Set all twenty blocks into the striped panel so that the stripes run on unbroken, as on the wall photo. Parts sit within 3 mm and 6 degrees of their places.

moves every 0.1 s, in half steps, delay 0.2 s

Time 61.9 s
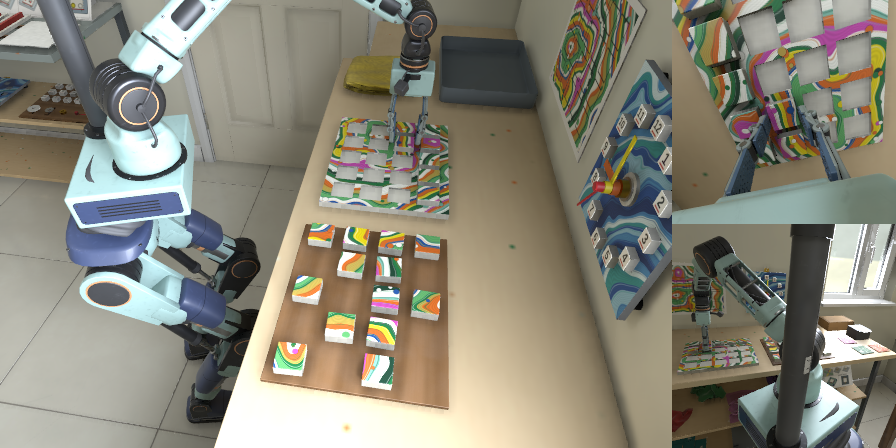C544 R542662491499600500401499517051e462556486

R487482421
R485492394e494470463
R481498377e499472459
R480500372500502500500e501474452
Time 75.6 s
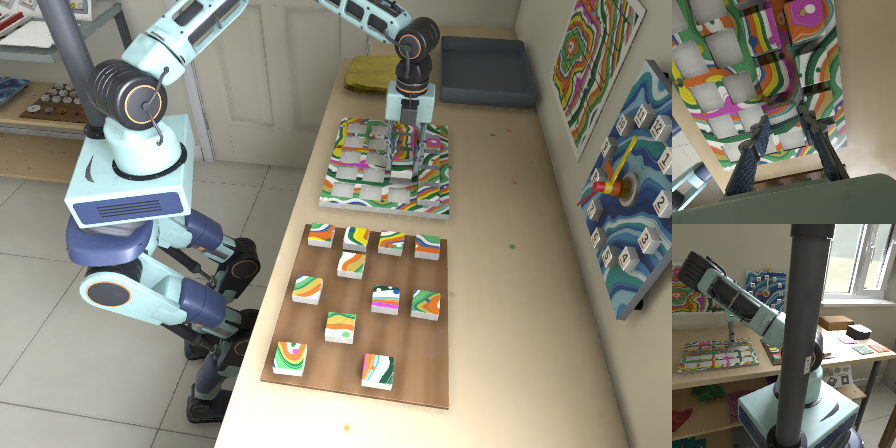C544 R537660459500600500599500483047e461567498

R500522500
R500514500
R502508499500500500510
R500504500500500500504
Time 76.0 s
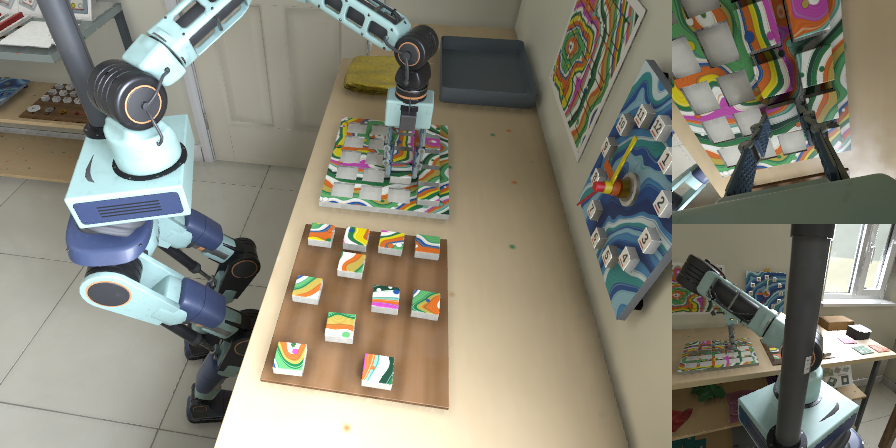C544 R536664459499600499599500483047e462569499

hold
hold
hold
hold
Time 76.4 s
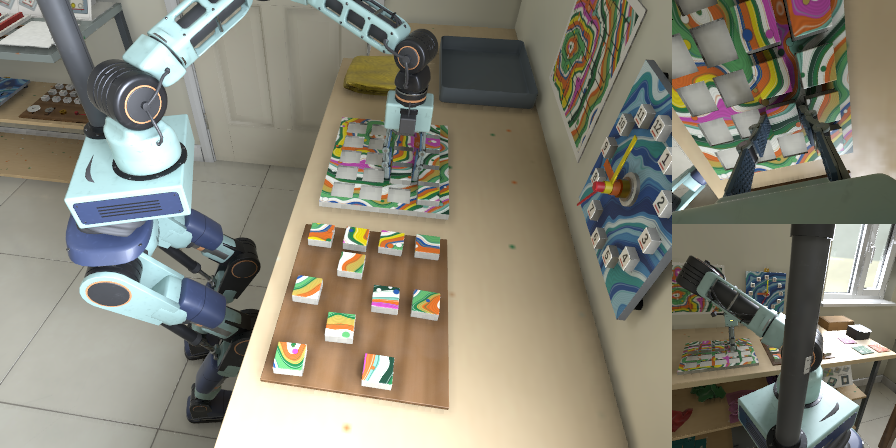C544 R537665459500600499599500483051e462570499

hold
R500486500
R500472500
R498464494
R490464482500502500507e492484497
R473472457e492480494
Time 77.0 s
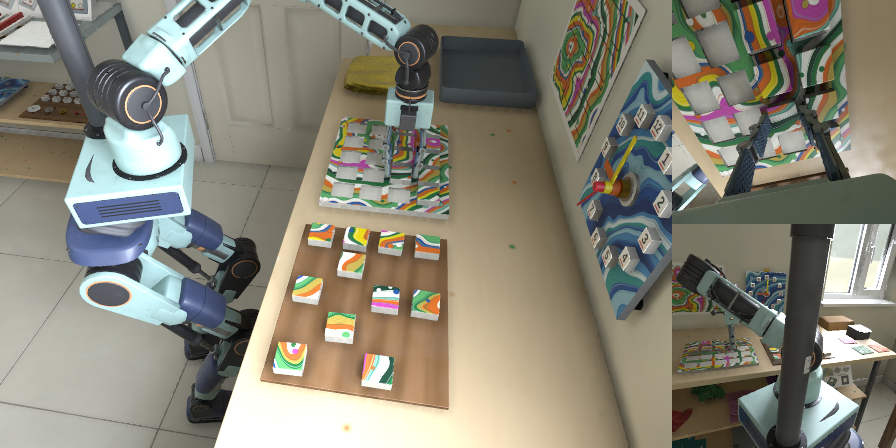C544 R537663459500600499599500483051e461568499

R458482433e494472487
R444492408e499470477
R434498393e502468469
R432502387e507470462
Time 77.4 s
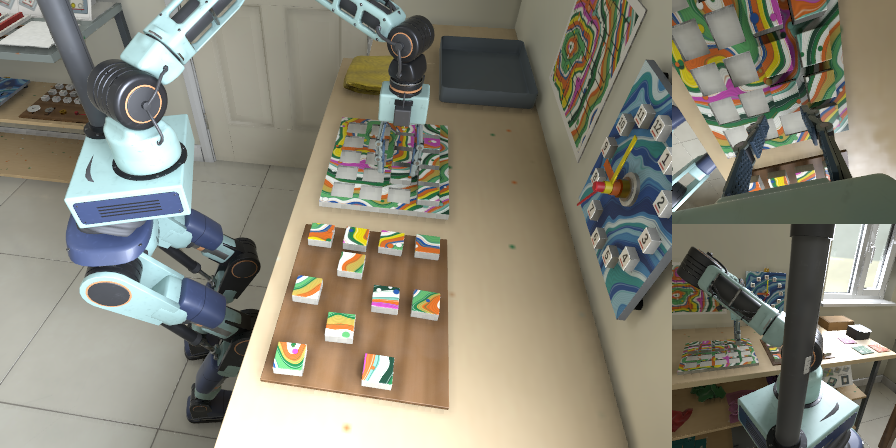C544 R531656451500600499598500482058e460563497

R430500386e513472457
R430500386500502500500e516476452
R430500389e520478446
R430502389e521482442
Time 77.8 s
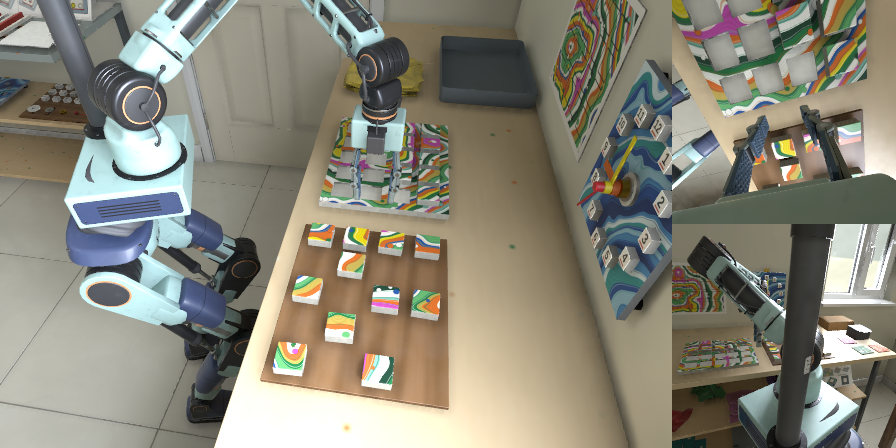C544 R516656427500600499598500482058e461556489

R432504387e526486435
R432510387498502501500e531492429
R433514389e531496423
R439518399e527500424
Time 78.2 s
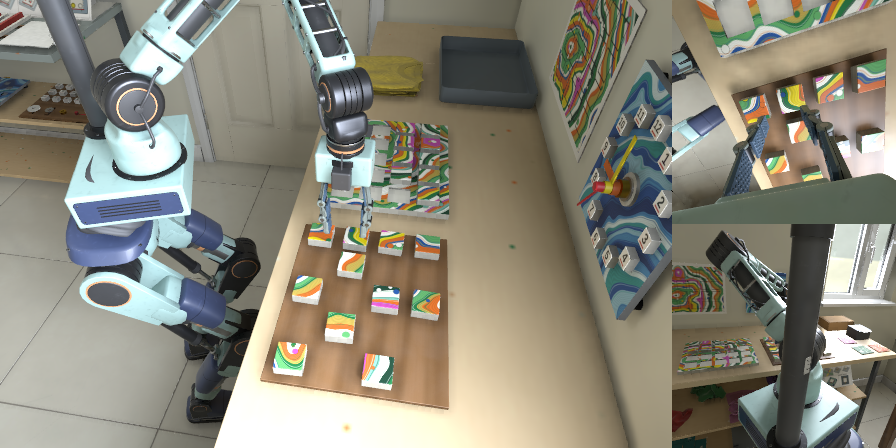C544 R501657403501600500598499481058e465552476

R448518415e523504432
R466512445e516504454
R481506472e509504477
R494502490
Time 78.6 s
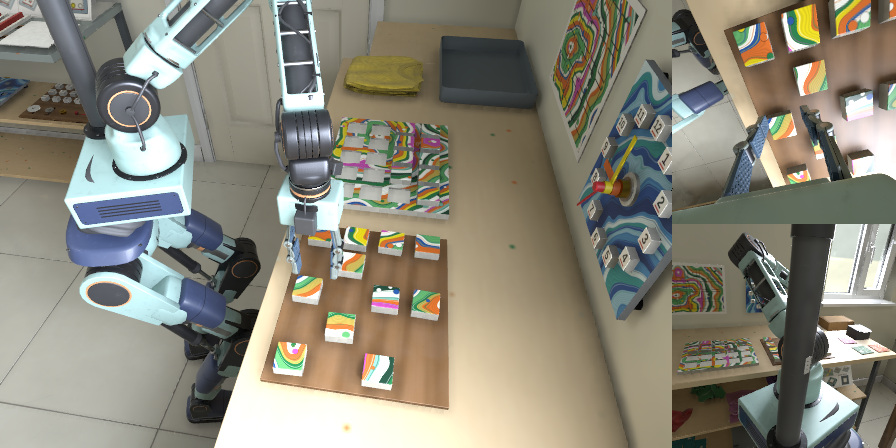C544 R487660381500600500598500481058e471551459

hold
R500500500
hold
R500502500
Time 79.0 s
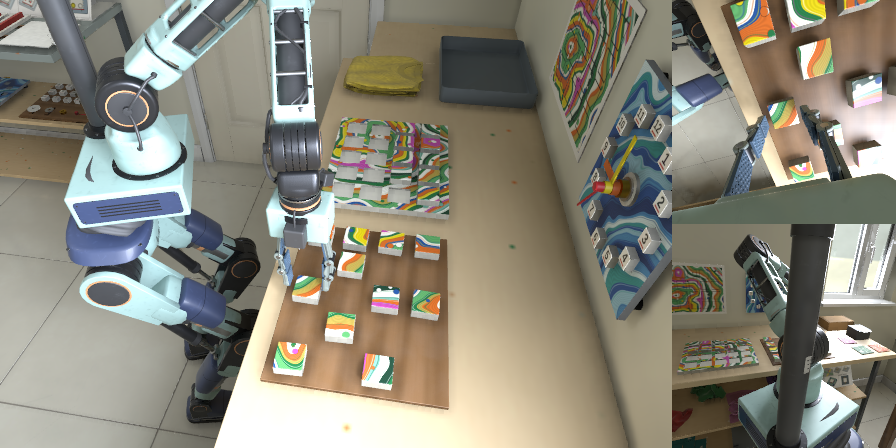C544 R485661378500600500598500481058e472552456

R500512500
R498522501500502500500
R498524501
R500522500500500500483
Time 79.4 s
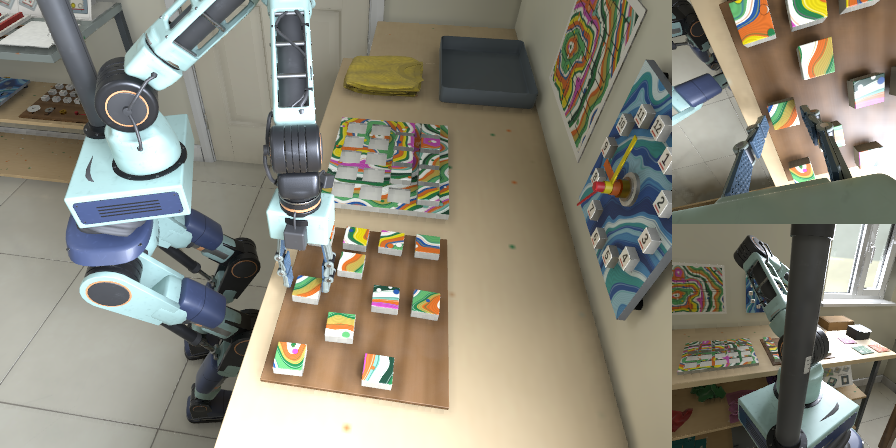C544 R485663378500600499598500481058e473552456

R502514499
R500506500
R500502500
hold
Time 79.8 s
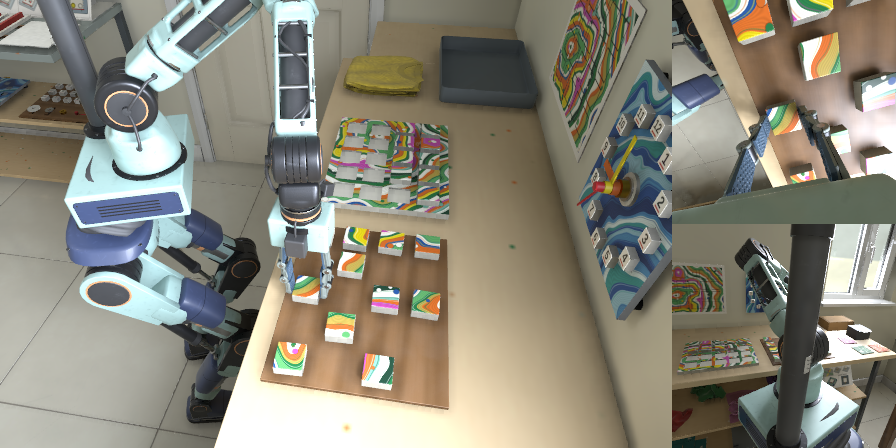C544 R485667378500600499598500480047e474554454

hold
R500500500500500500492
R500494500
R500486500
R503470503500496500500
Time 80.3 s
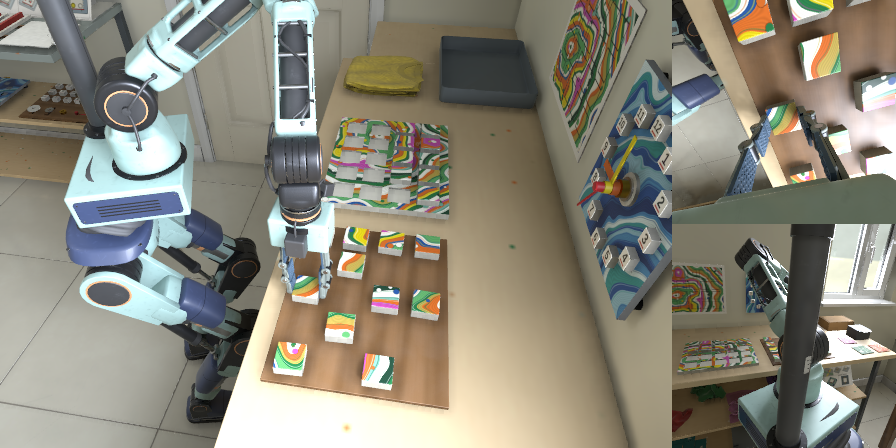C544 R485667378500600499598500480047e474554454

R508456509500490500500e480482517
R518456524500474500500e474476525
R527462537500454500500e471472528
R536476551500432500500e468472525
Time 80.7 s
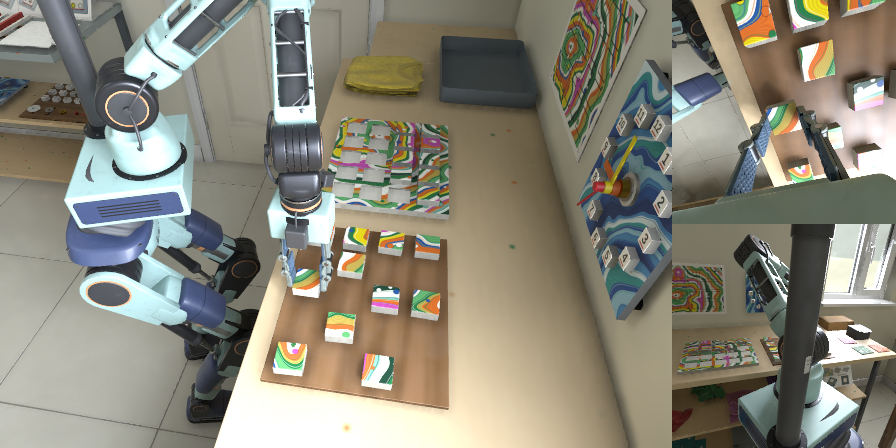C544 R485661378500600499599500484047e471551456

R543492558500418500500e469474519
R546498563500412500500e469476516
R546500563500410500500e474478512
R545500564502410499500e477480507
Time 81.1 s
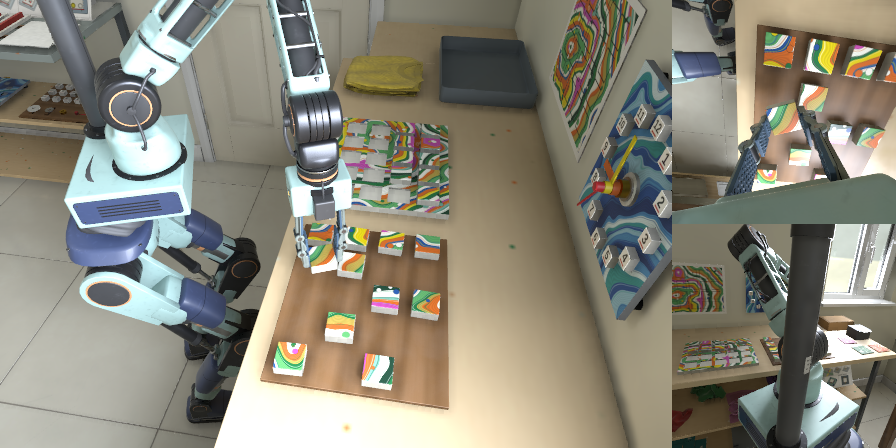C544 R493656389500600499595500530047e465545462

R545500564503410500500
R546498563500410500500
R546500563500410500500
R546500563502410499500e489494502
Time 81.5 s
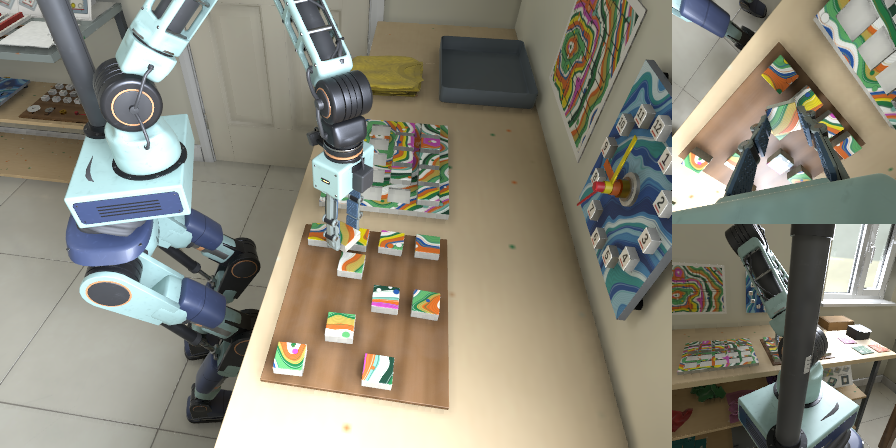C544 R503656402500600500556500583047e459541464

R546500563502410499500
R546498563500410500500
R546498563500410500500
R544502563502412499500
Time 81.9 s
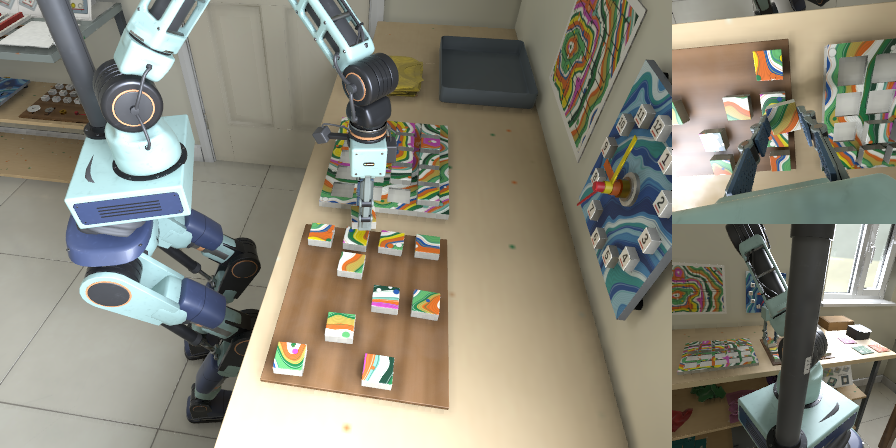C544 R513656416500600500490500600047e457539465

R545504564502410499500e508506503
R545508561499410498500
R545514561499414498500
R541516554502428499500
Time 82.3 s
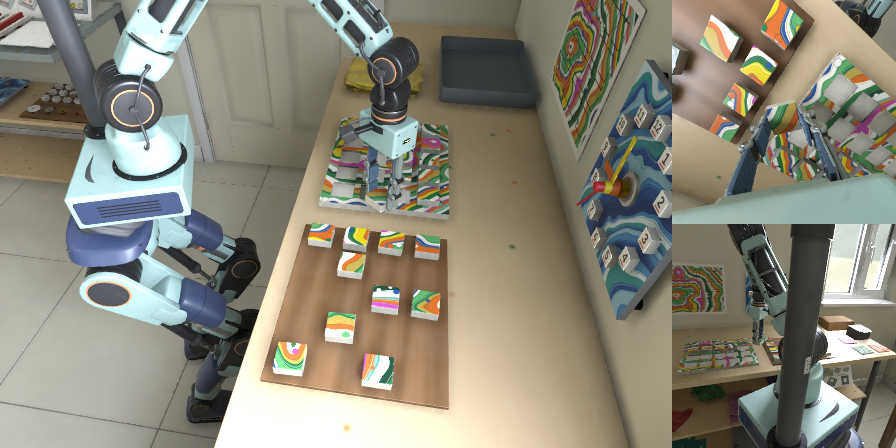C544 R523656429499600500430499572047e458539465

R533516548502444499500
R522512531500466500500
R512506516499484498500
hold
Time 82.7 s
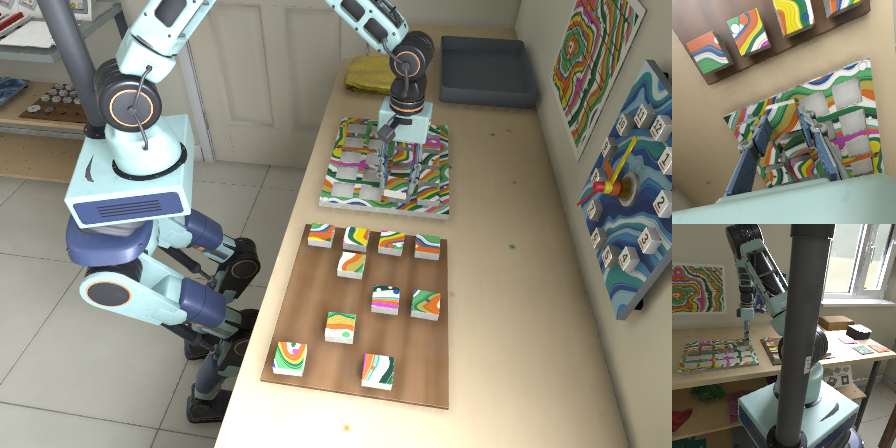C544 R532659441499600500403499524047e461543465

hold
hold
R500500500500500500500
R501502502
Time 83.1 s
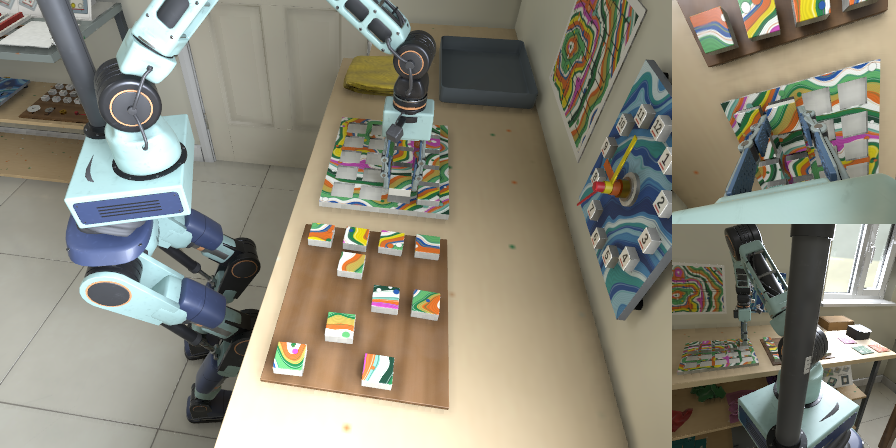C544 R534660443500600499402500517047e462543465

R501510502501498502500
R501520502504498502500
R500526500
R499524498
R498516501
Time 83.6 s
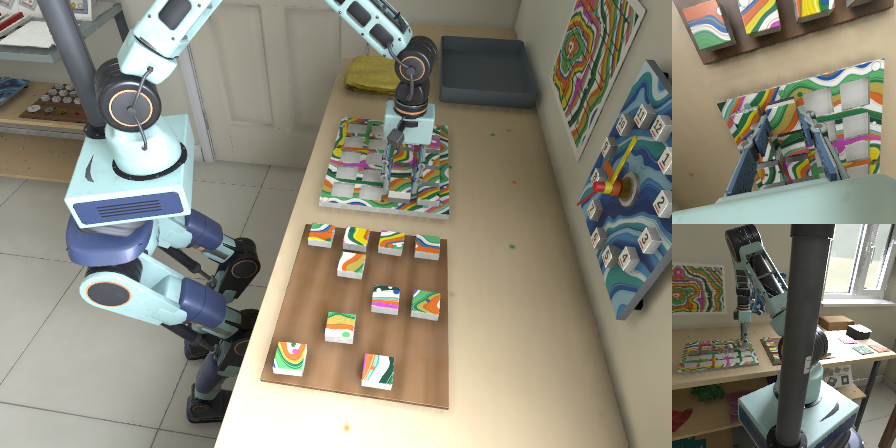C544 R534663444499600501401499516047e463545465

R498510501500500500510
R500504500500500500504
hold
hold
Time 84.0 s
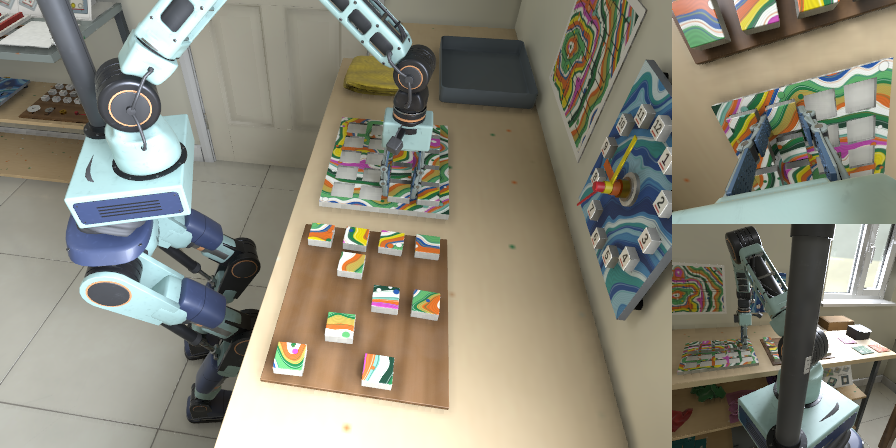C544 R534666444499600501401499516051e465546464

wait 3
R500486500
R500470500e488490508
R498460494500504500500e483486504
R493460485500510500507
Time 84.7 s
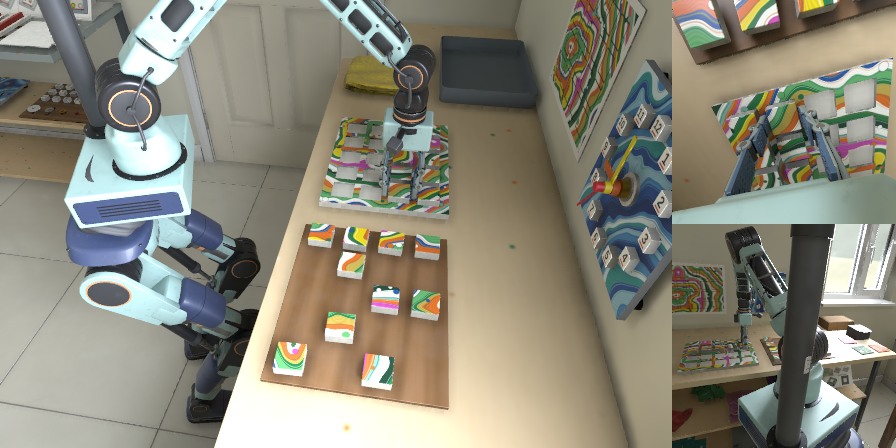C544 R534665444499600501401499516051e465546464

R481470463500528500500
R469482442500546500500
R459492422500566500500
R453498409500580500500e495490488
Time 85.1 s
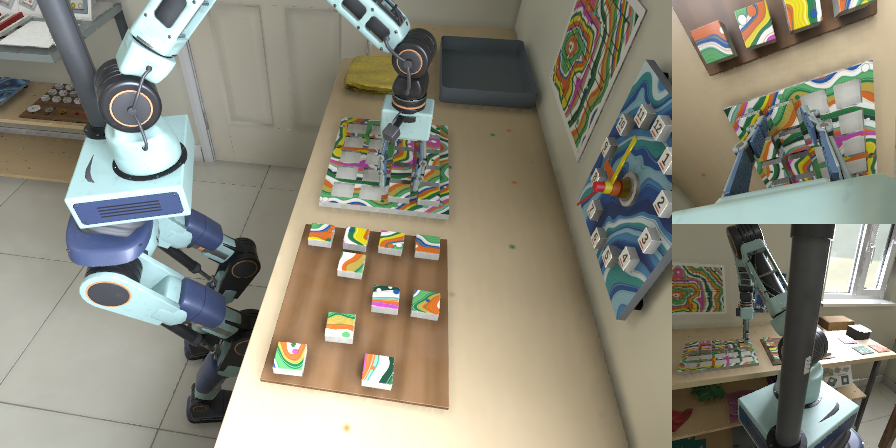C544 R532657440500600501404499526058e461542464

R449500404501586502500e499496490
R449502404500586503500
R449502401498588501500
R449500404498588501500
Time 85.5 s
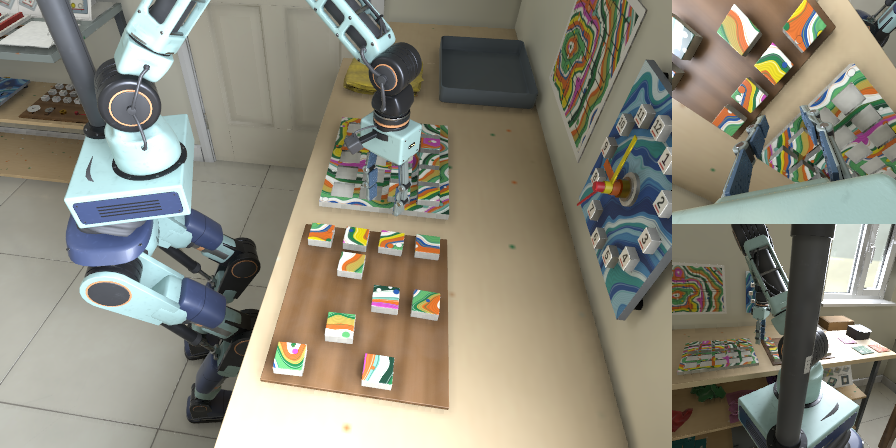C544 R522656422501600502432499573058e459539461

R449500404498588501500
R449502401498588501500e523516480
R450500403500588500500e527520479
R448500403500590500500e529522472
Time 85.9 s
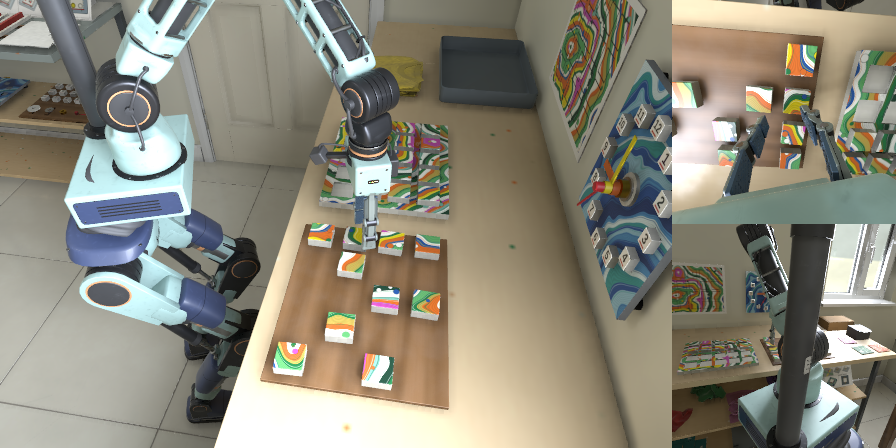C544 R510656401501600501492499600058e460540456

R448500403500588500500e531526465
R448502403500588503500
R449502404500588503500
R449504404498588501500
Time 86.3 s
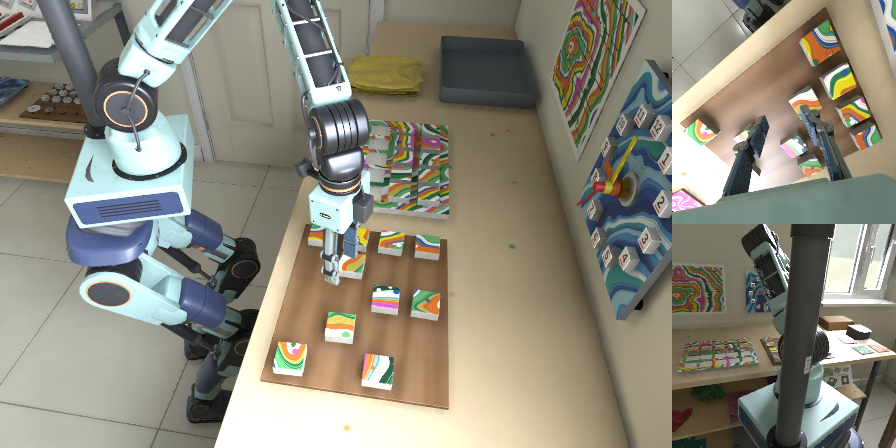C544 R499656380501600500556499583058e466544450

R450510403498586501500e533542443
R450516406500584500500e533548437
R455520414500572500500
R463518429499556498500
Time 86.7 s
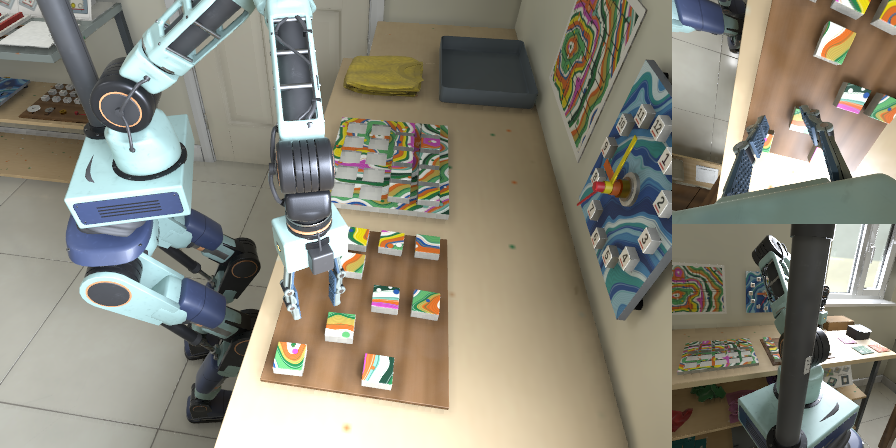C544 R488657359500600500595500531058e473552438

R475514453497534500500
R486508475498514501500
hold
R499500498
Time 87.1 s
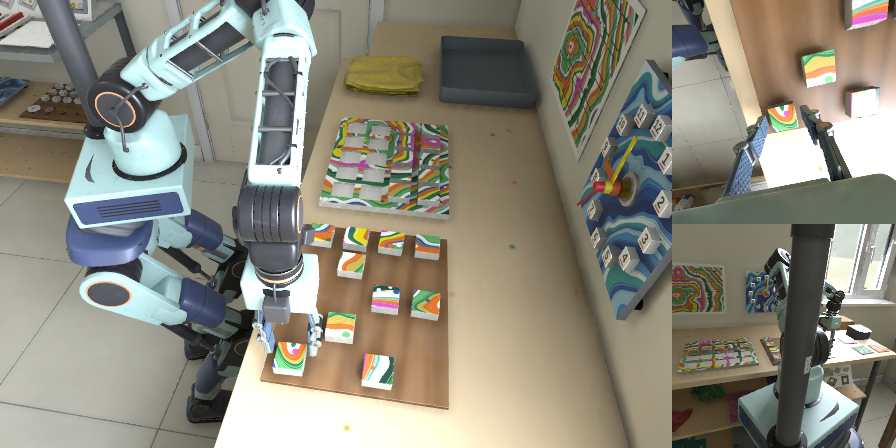C544 R479661344500600500599500489058e477560426

R500500500500500500500
hold
hold
R500512503
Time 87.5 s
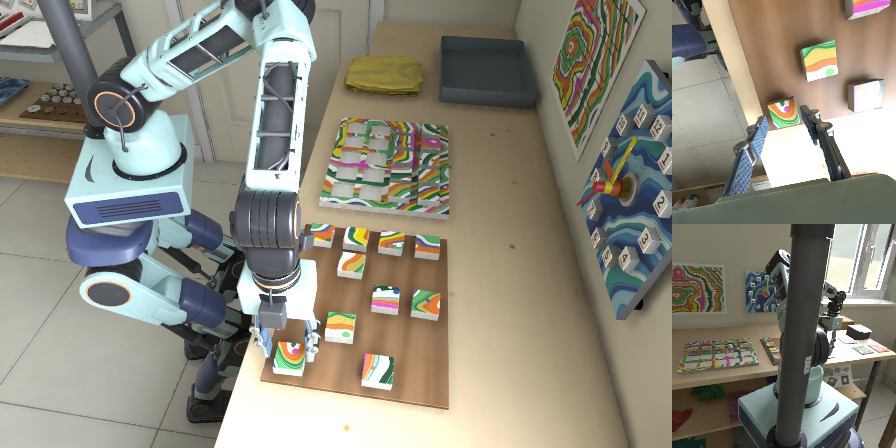C544 R479661343500600500599500487058e477560425

R500522503
R500526500
R500522500499500498483
R500514500
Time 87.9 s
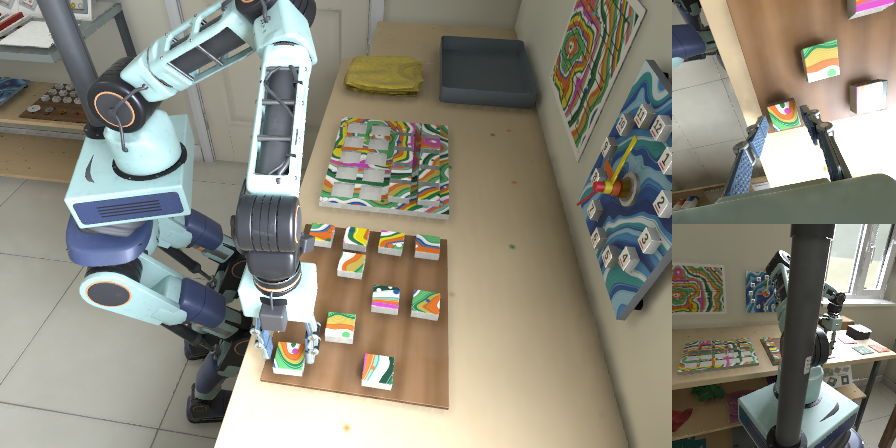C544 R479664343500600500599500487058e477561424

R500506500
hold
hold
R502502499500500500492
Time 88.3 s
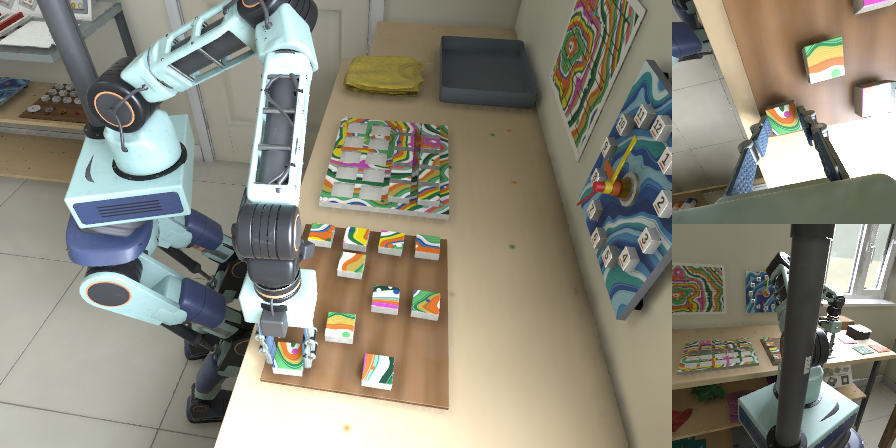C544 R479667343500600500599500487047e478562424

hold
R500496500
R500486500500498500500
R502468506500496500500e497490515
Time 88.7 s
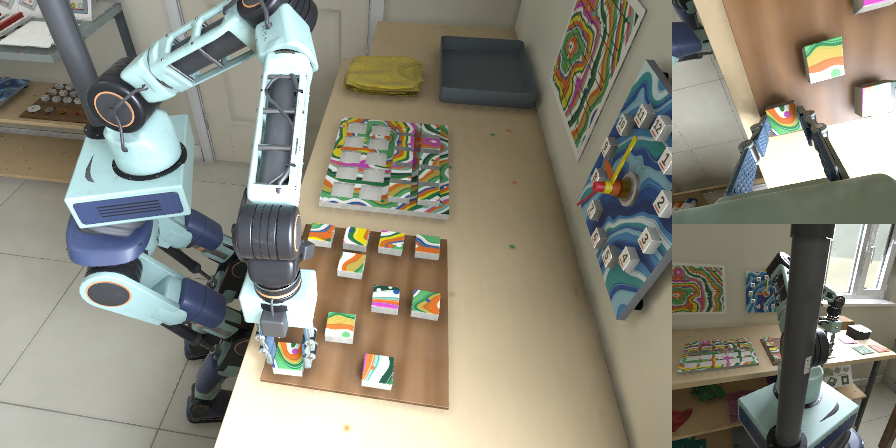C544 R479667343500600500599500487047e478562424

R506456519500492500500
R515456551498478501500
R522462581501462502500
R532476607501446502500
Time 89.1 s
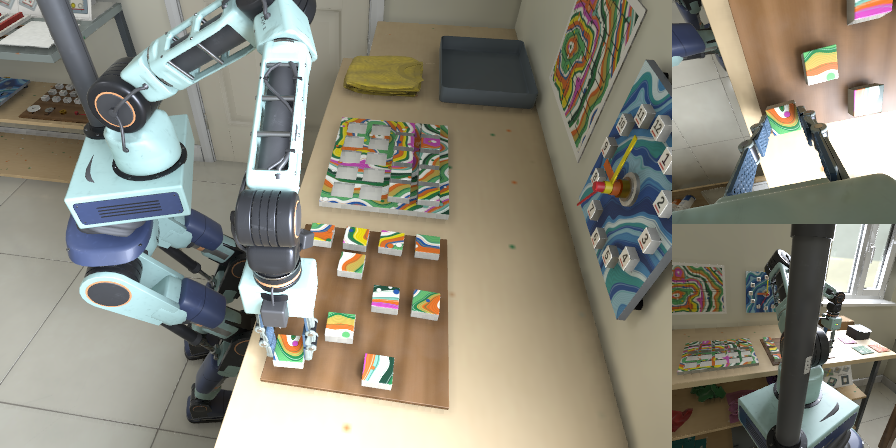C544 R480661344501600500600499490047e477559427

R535490623501434502500e466454593
R536498630500428500500e461460592
R537500632500428500500
R537500632501428502500
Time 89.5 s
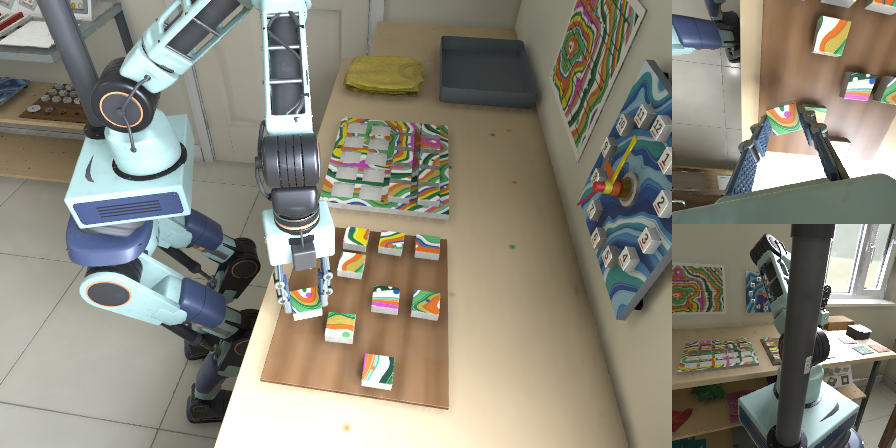C544 R486656366500600499596500528047e471549445

R538500633501428502500
R538500633503428500500e449472557
R537500632503428500500e454478551
R539500630501428502500e454482542
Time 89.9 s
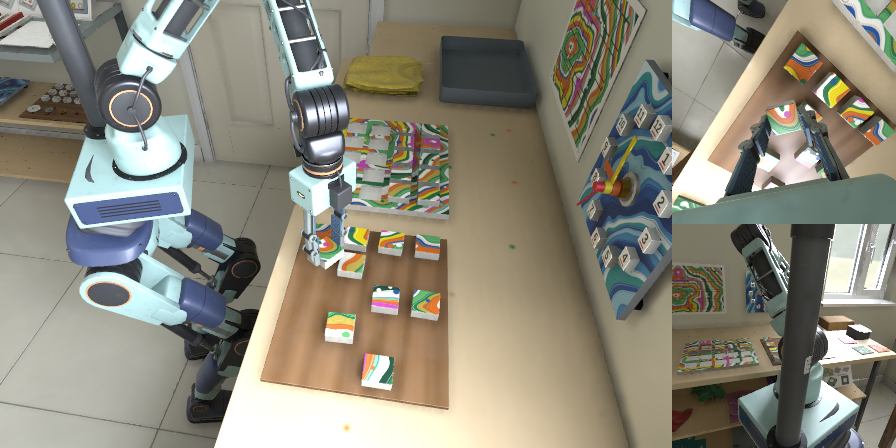C544 R493656391500600499572500569047e459540462

R539500630501428502500e458486537
R537500629502428499500e465490533
R539498630502428499500e470494529
R537500632503428500500e478500527
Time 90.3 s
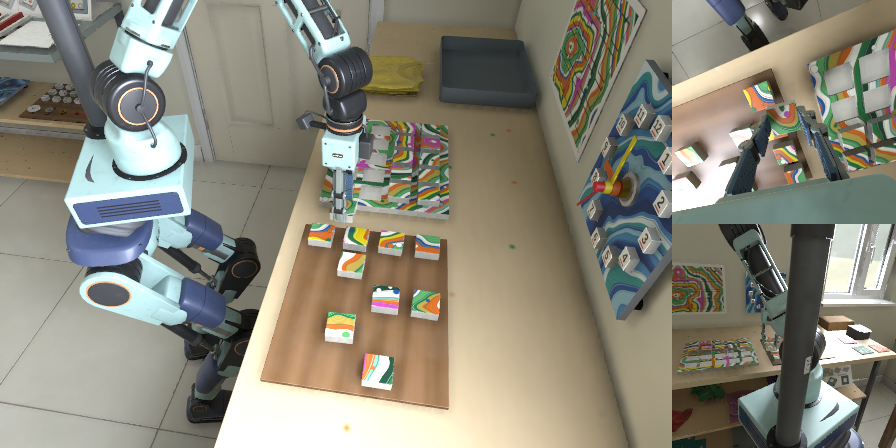C544 R503656423499600499519501598047e449536472

R537500632501428502500e485504526
R537500632500428500500e492508528
R537500632502428499500e496514530
R538502633502428499500e504520529
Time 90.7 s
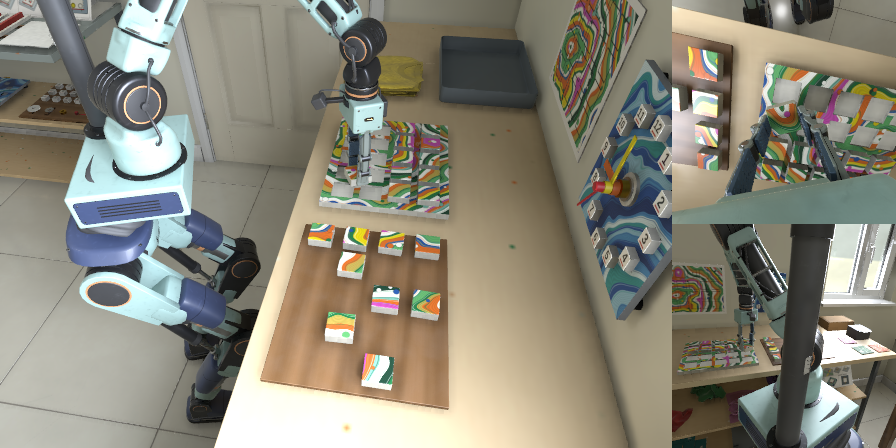C544 R512656451499600500465500594047e445536479

R537502632503428500500e511524528
R537508629503428500500e518530530
R537514629502432499500
R534516616502442499500
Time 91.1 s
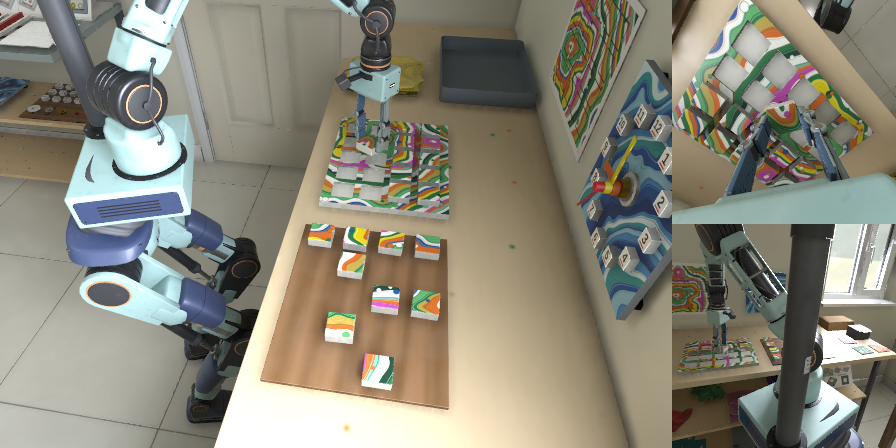C544 R520656480499600499421500562047e445541486

R527516596502456499500
R520512562502472499500
R510506533502488499500
R505502512
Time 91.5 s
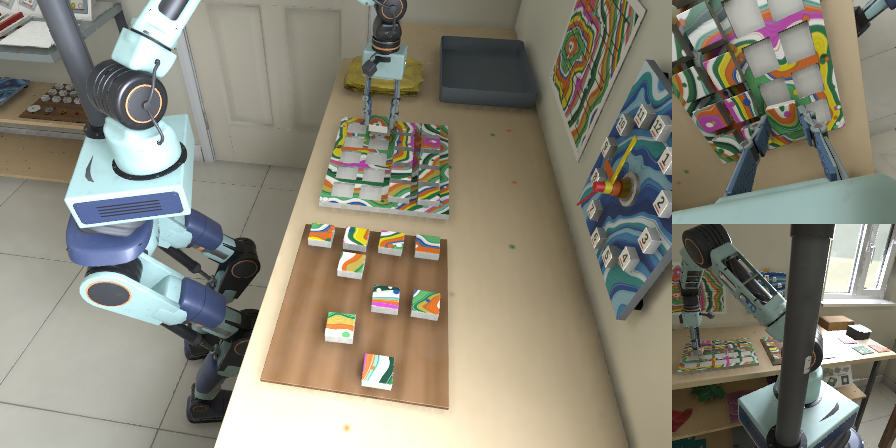C544 R527659504499600499402499522047e450549493

R501500502
R500500500
hold
R500502500
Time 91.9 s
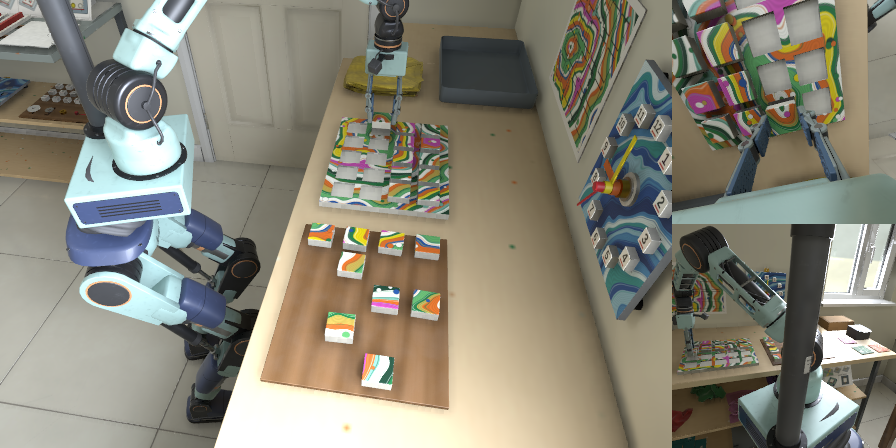C544 R529660509499600499401500517047e452551494

R499510498
R499520498501500502500
R499524498
R502524499
R500516500
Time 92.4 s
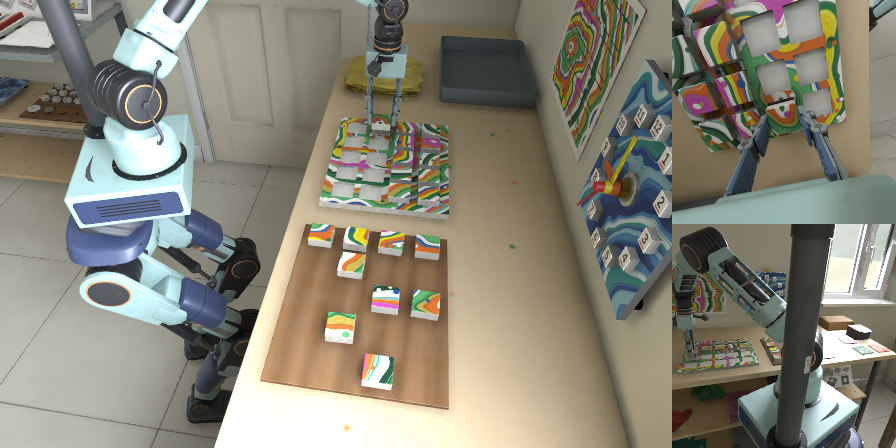C544 R529662509499600500401499517047e452552494

R500510500500500500510e499508508
R500504500500500500504
R500502500
hold
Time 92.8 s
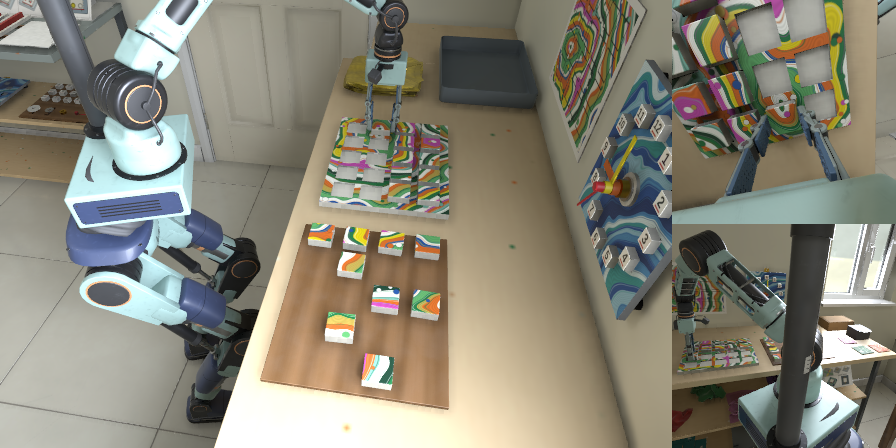C544 R529666509499600500401499517047e453554495

hold
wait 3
R500486500
R499470498
R501460492500504500500
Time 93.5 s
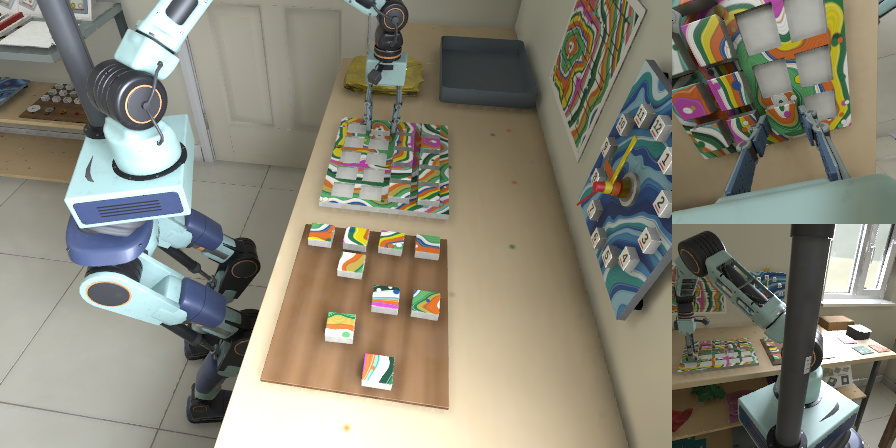C544 R529666509499600500401499517051e453554495

R501460480500510500507
R503470452500528500500
R506482421500548500500
R509492391500568500500e506488479
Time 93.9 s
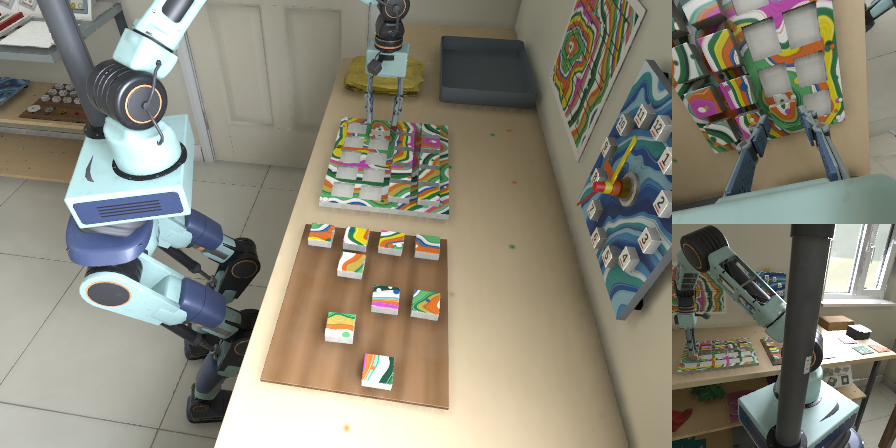C544 R529659507499600500402499520051e451550493

R512498376500582500500e511494480
R512500368500588500500e517498477
R511500363500590500500e523500475
R510502367498590501500e529506475
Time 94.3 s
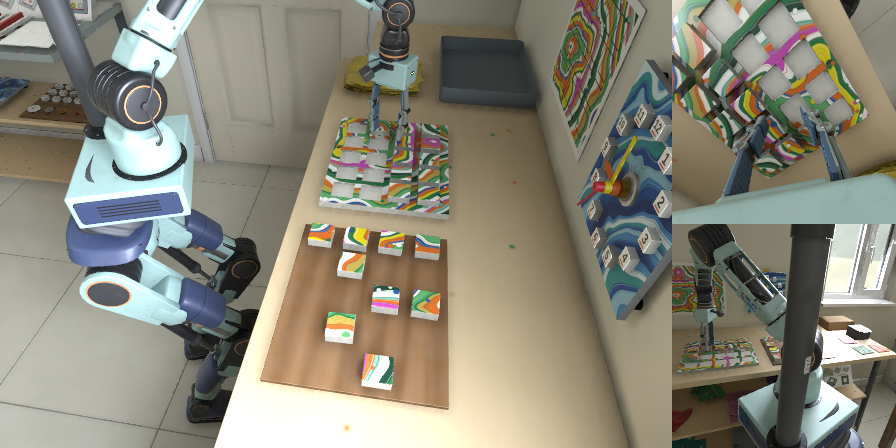C544 R530656485499600500422499563058e452547488

R510502367498590501500e534512476
R511502366498592501500e537518473
R511500366500592500500e542522469
R511500369500590500500e545526466
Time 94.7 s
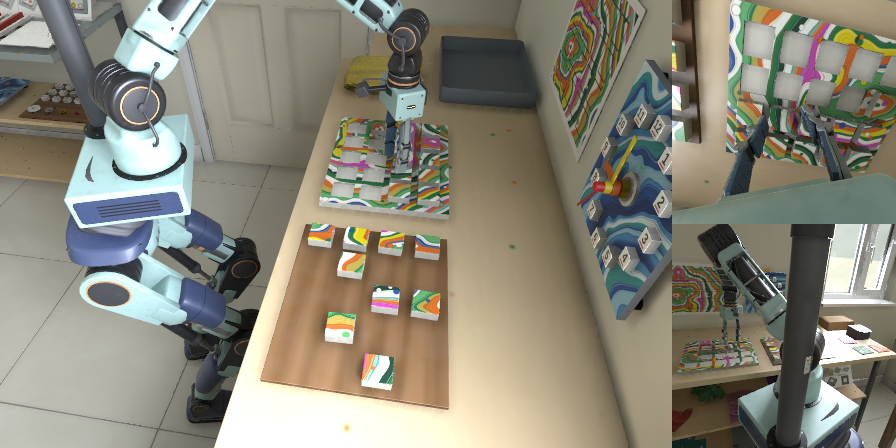C544 R532656456499600501479499598058e458548482

R510500367497590500500e548530461
R510500367497588500500e549534455
R511500366499590498500e551538446
R512502368500590500500e551544437
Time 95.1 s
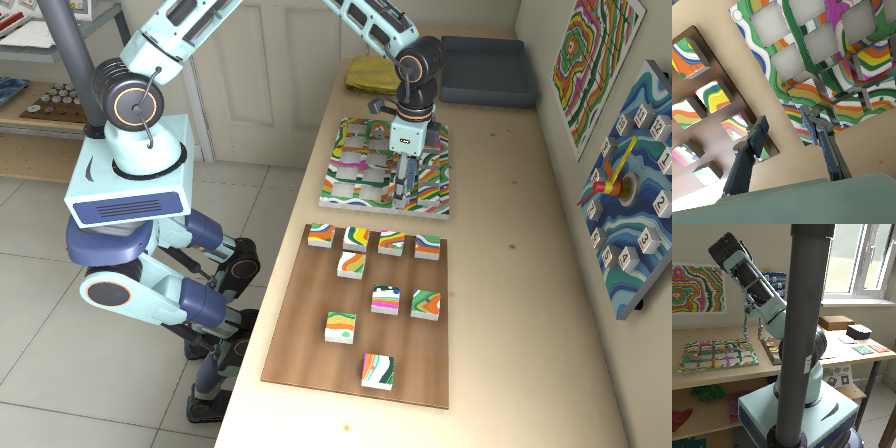C544 R534656428500600501546499589058e468554474

R511504366500592500500e550548430
R511510366499590498500e548552424
R509516370499586498500
R509520382498574501500
